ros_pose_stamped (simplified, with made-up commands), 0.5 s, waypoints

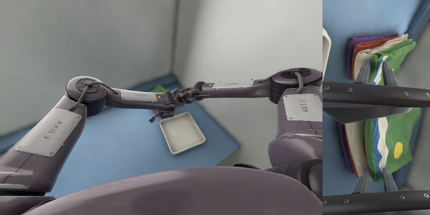R 622 -171 100, 61 22 -76, 64 42 64, 27. L 566 -71 99, 69 7 -72, 61 47 63, 26. Base. Camera 130 -14 688, 59 -9 -81, -16 -99 0
right_pose: {position: {x: 0.6219, y: -0.1706, z: 0.0998}, orientation: {x: 0.468, y: 0.813, z: 0.266, w: 0.223}}
right_gripper: {position: 0.0267}
left_pose: {position: {x: 0.5656, y: -0.0714, z: 0.0986}, orientation: {x: 0.464, y: 0.803, z: 0.218, w: 0.305}}
left_gripper: {position: 0.0260}
base: {forward: 0.0000, left: 0.0000, turn_left: 0.000}

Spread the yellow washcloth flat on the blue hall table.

right_pose: {position: {x: 0.6003, y: -0.1601, z: 0.1885}, orientation: {x: 0.510, y: 0.836, z: 0.154, w: 0.131}}
right_gripper: {position: 0.0268}
left_pose: {position: {x: 0.5448, y: -0.0545, z: 0.1887}, orientation: {x: 0.507, y: 0.828, z: 0.102, w: 0.216}}
